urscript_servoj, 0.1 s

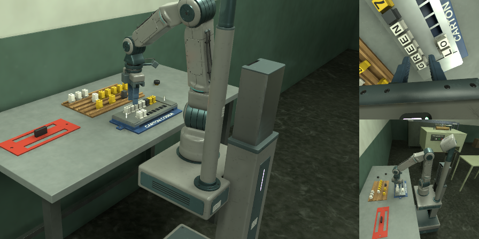R joints 75 -10 73 132 12 52 -76, 378 15 87, 1 0 -100, -91 42 -1, 36. Torso joints 430. Base. Camera -621 1141 723, 51 -75 -43, -81 -59 7
servoj([1.3172, -0.1706, 1.2715, 2.2960, 0.2077, 0.9006, -1.3203])
rq_move(172)
set_torso([0.430])
set_base([0.000, 0.000, 0.0000])

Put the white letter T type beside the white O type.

servoj([1.4421, -0.0941, 1.4331, 2.2634, 0.1202, 0.8892, -1.0949])
set_base([0.000, 0.000, 0.0005])
